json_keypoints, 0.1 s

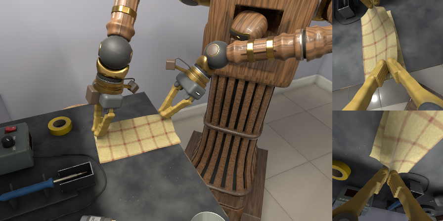R 596 -304 809, 25 -19 -95, 61 80 0, 1. L 465 -175 810, 47 -50 -73, -73 -68 0, 0. Camera 997 23 1261, -74 -27 -62, -36 93 2
{"right": {"points": [565.3, -281.7, 923.2, 589.1, -312.8, 809.3, 602.0, -295.9, 809.4]}, "left": {"points": [409.0, -114.0, 897.3, 457.8, -181.3, 810.3, 472.5, -167.7, 810.3]}}

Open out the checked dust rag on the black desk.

{"right": {"points": [566.6, -280.5, 924.8, 589.9, -312.1, 810.8, 603.7, -294.1, 810.9]}, "left": {"points": [409.9, -113.0, 899.3, 458.7, -180.3, 812.2, 473.4, -166.7, 812.2]}}
